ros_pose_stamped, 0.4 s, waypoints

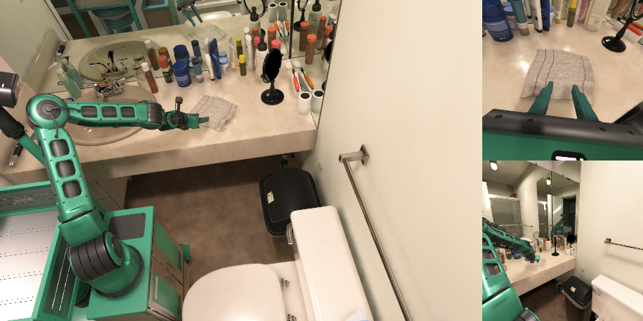R 583 606 831, 41 63 -66, 84 -55 -1, 46. Camera 747 -408 1835, 0 59 -81, 99 -11 -9
pose: {position: {x: 0.5826, y: 0.6061, z: 0.8311}, orientation: {x: -0.802, y: -0.431, z: -0.363, w: 0.199}}
gripper: {position: 0.0460}

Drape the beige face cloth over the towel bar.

pose: {position: {x: 0.5741, y: 0.6267, z: 0.8103}, orientation: {x: -0.800, y: -0.435, z: -0.362, w: 0.199}}
